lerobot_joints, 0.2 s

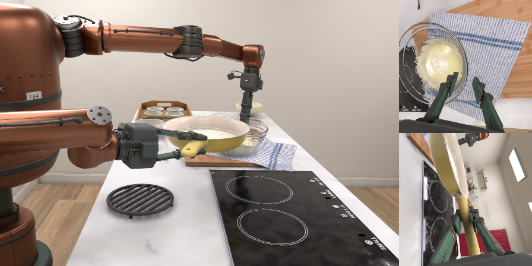R joints 68 24 -71 89 -162 6 -41, 556 289 181, 32 94 -11, -2 12 99, 22. L joints 72 65 127 49 84 96 100, 325 848 114, 7 -23 -97, -31 92 -24, 44. Torso joints 496. Camera 1104 -350 450, -62 73 -27, 75 66 4
{"right_j1.pos": 67.9, "right_j2.pos": 23.8, "right_j3.pos": -71.1, "right_j4.pos": 88.7, "right_j5.pos": -161.8, "right_j6.pos": 5.9, "right_j7.pos": -41.0, "right_grip.pos": 16, "left_j1.pos": 71.7, "left_j2.pos": 65.5, "left_j3.pos": 127.2, "left_j4.pos": 48.7, "left_j5.pos": 84.5, "left_j6.pos": 95.6, "left_j7.pos": 99.8, "left_grip.pos": 32, "t1.pos": 495.8}

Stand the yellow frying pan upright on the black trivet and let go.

{"right_j1.pos": 67.4, "right_j2.pos": 31.0, "right_j3.pos": -73.1, "right_j4.pos": 94.0, "right_j5.pos": -163.8, "right_j6.pos": 2.8, "right_j7.pos": -37.2, "right_grip.pos": 0, "left_j1.pos": 73.5, "left_j2.pos": 67.8, "left_j3.pos": 124.9, "left_j4.pos": 46.4, "left_j5.pos": 83.5, "left_j6.pos": 97.8, "left_j7.pos": 100.7, "left_grip.pos": 32, "t1.pos": 497.4}
